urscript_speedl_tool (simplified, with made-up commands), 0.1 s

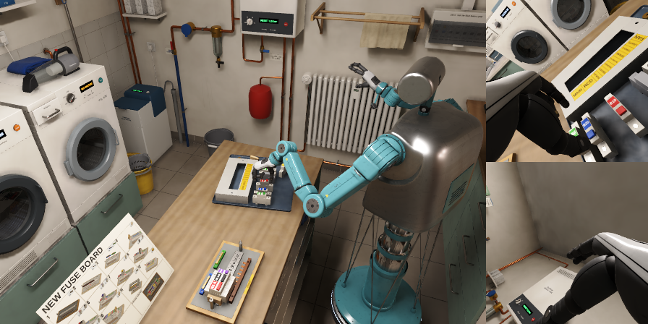R 541 720 1718, -52 22 82, -40 -91 -1, 96, tips 15 -12 123, 21 106 124, 4 106 125. L 60 1040 1305, 0 100 0, 98 0 -20, 36, tips 15 -11 125, 15 -82 125, 6 -43 74. Base. Camera 2014, -2 58 81, 100 3 0

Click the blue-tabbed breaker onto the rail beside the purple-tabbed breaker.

right: speedl(in_tool([0.000, 0.000, 0.000, 0.00, 0.00, 0.00]), a=5)
right: rq_move(0)
right: set_thumb([0.000, 0.000, 0.000])
right: set_index([0.000, 0.000, 0.000])
right: set_middle([0.000, 0.000, 0.000])
left: speedl(in_tool([0.004, 0.002, 0.031, 0.00, 0.00, 0.00]), a=5)
left: rq_move(160)
left: set_thumb([0.000, 0.000, 0.000])
left: set_index([0.000, -0.009, 0.010])
left: set_middle([0.000, 0.000, 0.000])
set_base([0.000, 0.000, 0.00])
